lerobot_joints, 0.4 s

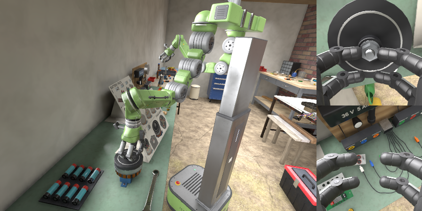R joints -11 11 61 65 138 122 -132, 665 -80 399, 61 11 -78, 19 -98 1, 27, tips 18 -21 131, 18 21 130, -18 21 131, -18 -22 131. L joints 100 37 0 65 134 128 145, -15 728 111, 0 0 -100, 36 -93 0, 16, tips 18 16 131, 18 -16 131, -18 -13 131, -18 14 131. Torso joints 815. Base. Camera -476 1058 564, 66 -66 -36, -68 -73 8
{"right_j1.pos": -11.3, "right_j2.pos": 11.3, "right_j3.pos": 60.5, "right_j4.pos": 65.2, "right_j5.pos": 137.6, "right_j6.pos": 121.8, "right_j7.pos": -132.0, "right_grip.pos": 21, "right_thumb_x.pos": 18.4, "right_thumb_y.pos": -21.5, "right_thumb_z.pos": 130.7, "right_index_x.pos": 18.4, "right_index_y.pos": 21.2, "right_index_z.pos": 130.3, "right_middle_x.pos": -18.4, "right_middle_y.pos": 21.5, "right_middle_z.pos": 130.5, "right_ring_x.pos": -18.4, "right_ring_y.pos": -21.7, "right_ring_z.pos": 130.9, "left_j1.pos": 100.3, "left_j2.pos": 37.4, "left_j3.pos": -0.5, "left_j4.pos": 65.3, "left_j5.pos": 134.3, "left_j6.pos": 128.0, "left_j7.pos": 145.4, "left_grip.pos": 13, "left_thumb_x.pos": 18.0, "left_thumb_y.pos": 16.2, "left_thumb_z.pos": 130.8, "left_index_x.pos": 18.4, "left_index_y.pos": -16.1, "left_index_z.pos": 131.1, "left_middle_x.pos": -18.4, "left_middle_y.pos": -13.2, "left_middle_z.pos": 130.7, "left_ring_x.pos": -18.4, "left_ring_y.pos": 13.8, "left_ring_z.pos": 130.7, "t1.pos": 814.6, "forward.pos": 0.0, "left.pos": 0.0, "turn_left.pos": 0.0}

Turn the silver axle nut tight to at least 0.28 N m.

{"right_j1.pos": -11.3, "right_j2.pos": 11.3, "right_j3.pos": 60.5, "right_j4.pos": 65.2, "right_j5.pos": 137.6, "right_j6.pos": 121.8, "right_j7.pos": -132.0, "right_grip.pos": 21, "right_thumb_x.pos": 18.4, "right_thumb_y.pos": -21.5, "right_thumb_z.pos": 130.7, "right_index_x.pos": 18.4, "right_index_y.pos": 21.3, "right_index_z.pos": 130.2, "right_middle_x.pos": -18.4, "right_middle_y.pos": 21.0, "right_middle_z.pos": 130.0, "right_ring_x.pos": -18.4, "right_ring_y.pos": -21.4, "right_ring_z.pos": 131.1, "left_j1.pos": 100.4, "left_j2.pos": 37.4, "left_j3.pos": -0.4, "left_j4.pos": 65.2, "left_j5.pos": 134.5, "left_j6.pos": 128.3, "left_j7.pos": 144.6, "left_grip.pos": 16, "left_thumb_x.pos": 18.0, "left_thumb_y.pos": 18.2, "left_thumb_z.pos": 130.5, "left_index_x.pos": 18.4, "left_index_y.pos": -17.5, "left_index_z.pos": 131.0, "left_middle_x.pos": -18.4, "left_middle_y.pos": -5.3, "left_middle_z.pos": 130.8, "left_ring_x.pos": -18.4, "left_ring_y.pos": 5.9, "left_ring_z.pos": 130.7, "t1.pos": 814.5, "forward.pos": -0.2, "left.pos": 0.1, "turn_left.pos": 0.0}
